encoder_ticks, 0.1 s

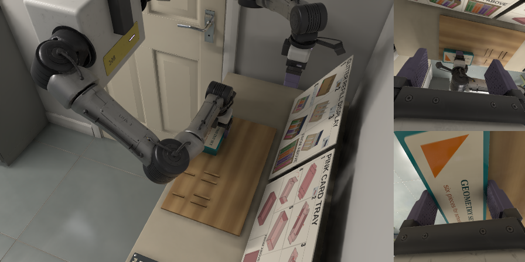R joints 58 11 -90 99 62 -87 -1, 382 50 49, -6 3 -100, 100 -1 -6, 80. L joints 88 19 -73 76 84 -105 56, 606 84 350, 0 0 -100, 0 -100 0, 94. Torso joints 405. Base. Camera 663 -805 1048, -25 61 -75, 93 37 -1
2711,2178,1020,3179,2752,1055,2035,80,3051,2263,1215,2911,3006,850,2684,94,405,0,0,2048

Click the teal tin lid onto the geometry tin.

2709,2176,1018,3178,2750,1056,2037,70,3051,2263,1215,2911,3006,850,2684,94,405,0,0,2048
